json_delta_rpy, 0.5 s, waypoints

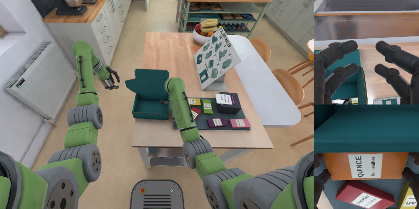R 532 -126 28, -1 -18 -98, 100 -5 0, 105, tips 18 -62 147, 18 59 147, -18 59 147, -18 -61 147. L 660 254 157, 13 -28 -95, 99 0 13, 23, tips 19 19 146, 18 -20 147, -18 -20 147, -18 20 147. Base. Head 0 55. Camera 107 1 734, 57 0 -82, 0 -100 0

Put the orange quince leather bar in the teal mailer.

{"right": {"position": {"x": -0.5, "y": 0.4, "z": 58.3}, "grip": 0.71, "thumb": {"thumb_x": 0.0, "thumb_y": 21.4, "thumb_z": 1.6}, "index": {"index_x": 0.0, "index_y": -33.5, "index_z": -0.9}, "middle": {"middle_x": 0.0, "middle_y": -35.1, "middle_z": -0.6}, "ring": {"ring_x": 0.0, "ring_y": 36.3, "ring_z": 0.0}}, "left": {"position": {"x": -0.1, "y": 0.0, "z": 0.1}, "thumb": {"thumb_x": 0.0, "thumb_y": -0.4, "thumb_z": -0.2}, "index": {"index_x": 0.0, "index_y": 0.2, "index_z": -0.6}, "middle": {"middle_x": 0.0, "middle_y": 0.3, "middle_z": -0.6}, "ring": {"ring_x": 0.0, "ring_y": -0.2, "ring_z": -0.6}}, "base": {"forward": 0.0, "left": 0.2, "turn_left": 0.0}, "head": {"pan": 0.1, "tilt": -0.1}}
